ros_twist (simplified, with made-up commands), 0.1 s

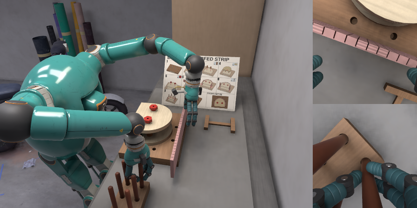R 451 -284 102, 0 0 -100, 64 77 0, 4, tips 0 -11 145, 12 10 146, -12 12 146. L 577 36 168, -9 -2 -100, -32 95 1, 109, tips 0 64 146, 12 -62 147, -12 -63 146. Base. Camera 675 -774 739, -24 81 -53, 97 25 -6

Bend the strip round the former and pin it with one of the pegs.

right_twist: {linear: {x: 0.000, y: 0.000, z: 0.000}, angular: {x: 0.00, y: 0.00, z: 0.00}}
right_gripper: {position: 0.000}
right_thumb: {thumb_x: 0.000, thumb_y: 0.000, thumb_z: 0.000}
right_index: {index_x: 0.000, index_y: 0.000, index_z: 0.000}
right_middle: {middle_x: 0.000, middle_y: 0.000, middle_z: 0.000}
left_twist: {linear: {x: 0.017, y: -0.002, z: -0.034}, angular: {x: 0.06, y: -0.02, z: -0.62}}
left_gripper: {position: 0.110}
left_thumb: {thumb_x: 0.000, thumb_y: 0.000, thumb_z: 0.000}
left_index: {index_x: 0.000, index_y: 0.000, index_z: 0.000}
left_middle: {middle_x: 0.000, middle_y: 0.000, middle_z: 0.000}
cmd_vel: {linear: {x: 0.000, y: 0.000}, angular: {z: 0.00}}
